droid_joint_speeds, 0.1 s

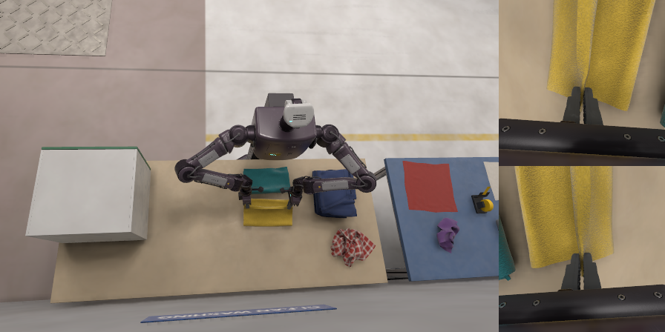R joints 75 60 -127 134 -20 -55 38, 329 -148 898, 45 13 -88, 89 -2 45, 4. L joints 82 42 -129 130 -35 -54 62, 342 103 897, 44 -14 -88, -89 3 -45, 4. Torso joints 829. Base. Camera 697 -346 2686, -32 12 -94, 5 99 10

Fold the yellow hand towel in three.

[-0.38, -0.20, -0.62, -0.17, 2.09, -0.19, -1.53, 0.98, -0.08, -0.18, -0.81, -0.05, 1.72, -0.49, -1.09, 0.98, 0.004, 0.000, 0.000, 0.00]
